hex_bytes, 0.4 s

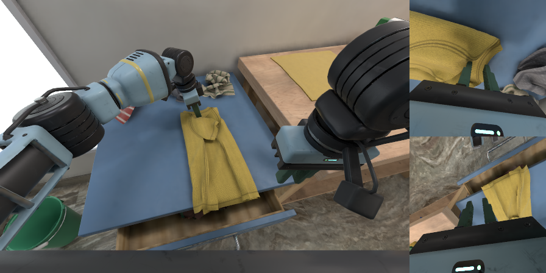R 163 287 128, 0 100 0, -100 0 1, 22. L -29 429 459, 24 97 5, -24 1 97, 26. Base. Head 0 52. Camera 568, 0 79 62, 100 0 0

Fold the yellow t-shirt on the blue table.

800800800800800800CC88077FD857800800800CA3800800800800800
